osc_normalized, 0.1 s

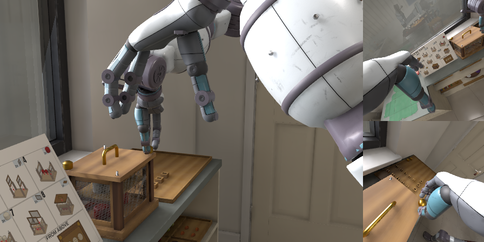R 691 42 192, -1 3 -100, 15 -99 -3, 29, tips 21 34 153, 34 83 155, 9 83 154. L 460 547 410, 0 1 -100, -100 2 0, 119, tips 21 14 152, 30 -130 154, 6 -130 154. Base. Camera 230 1171 543, 30 -93 -23, -95 -31 0

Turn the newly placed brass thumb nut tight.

[0.001, -0.003, -0.002, -0.004, 0.001, 0.308, 0.50, 0.000, 0.000, 0.000, 0.000, 0.000, 0.000, 0.000, 0.000, 0.000, 0.000, 0.000, 0.000, 0.000, 0.000, 0.000, -1.00, 0.000, 0.000, 0.000, 0.000, 0.000, 0.000, 0.000, 0.000, 0.000, 0.000, 0.000, 0.000]
